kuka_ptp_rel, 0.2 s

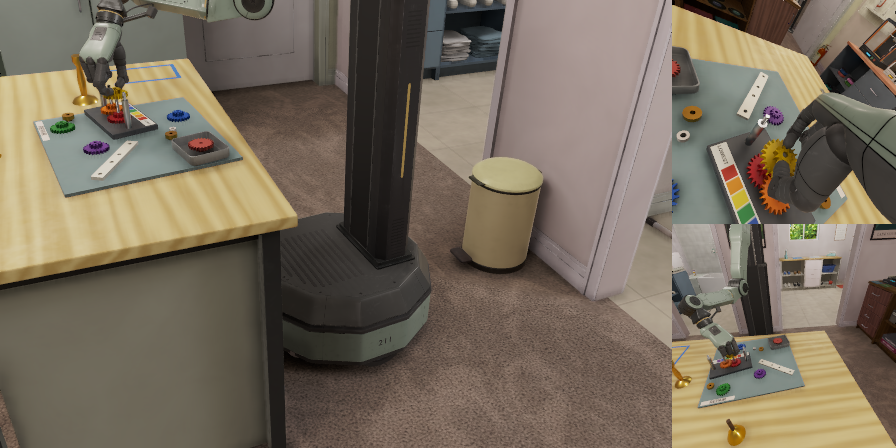R joints 26 18 81 36 -90 -67, 597 -110 837, -5 4 -100, 70 71 0, 11, tips 22 34 129, 24 76 131, 8 54 75, -14 52 68. Torso joints 705. Base. Camera 823 1520 1418, -40 -75 -52, -89 45 2

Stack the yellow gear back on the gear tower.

PTP_REL {A1 -0.04, A2 -0.24, A3 -3.36, A4 0.07, A5 2.95, A6 -2.08}
GRIP(0.0)
